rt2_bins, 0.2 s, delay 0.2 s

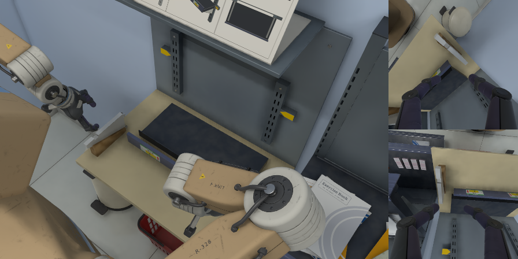R 386 -225 965, 45 0 -89, -3 100 -1, 48, tips 0 -36 146, 0 28 146. L 406 238 968, 45 -1 -89, 62 73 31, 55, tips 0 39 146, 0 -33 147. Camera 3 -418 1811, 51 36 -78, 59 -80 2

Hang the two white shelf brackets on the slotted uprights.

0 134 119 112 130 120 125 149 128 128 128 128 128 128 130 131 112 100 123 173 149 128 136 130 128 113 132
